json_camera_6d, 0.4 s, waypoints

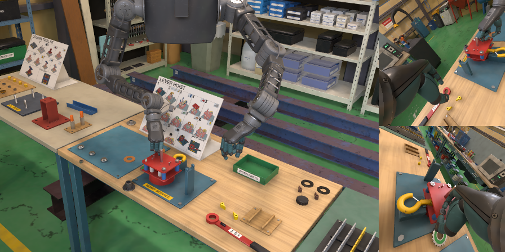R -130 115 1632, -2 88 47, 16 46 -87, 10, tips 18 30 106, 17 66 108, 7 44 66, -10 41 58. L 153 106 1385, -2 88 47, 93 -16 34, 17, tips 15 -25 125, 15 -70 125, 6 -43 74, -10 -40 66. Base. Camera 947, 2 -89 -46
{"right": {"position": [-0.130, 0.115, 1.632], "rotation": [0.987, -0.059, 0.150, 0.161, 0.463, -0.872], "gripper": 0.010, "thumb": [0.018, 0.030, 0.106], "index": [0.017, 0.066, 0.108], "middle": [0.007, 0.044, 0.066], "ring": [-0.010, 0.041, 0.058]}, "left": {"position": [0.153, 0.106, 1.385], "rotation": [-0.372, -0.442, 0.816, 0.928, -0.161, 0.336], "gripper": 0.017, "thumb": [0.015, -0.025, 0.125], "index": [0.015, -0.070, 0.125], "middle": [0.006, -0.043, 0.074], "ring": [-0.010, -0.040, 0.066]}, "base": [0.000, 0.000, 0.000]}

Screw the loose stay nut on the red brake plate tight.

{"right": {"position": [-0.130, 0.115, 1.630], "rotation": [0.544, -0.381, 0.748, 0.839, 0.263, -0.476], "gripper": 0.012, "thumb": [0.018, 0.028, 0.105], "index": [0.017, 0.066, 0.108], "middle": [0.007, 0.044, 0.065], "ring": [-0.010, 0.041, 0.058]}, "left": {"position": [0.153, 0.106, 1.384], "rotation": [-0.372, -0.442, 0.816, 0.928, -0.160, 0.336], "gripper": 0.017, "thumb": [0.015, -0.025, 0.125], "index": [0.015, -0.069, 0.125], "middle": [0.006, -0.044, 0.074], "ring": [-0.010, -0.040, 0.066]}, "base": [0.000, 0.000, 0.000]}
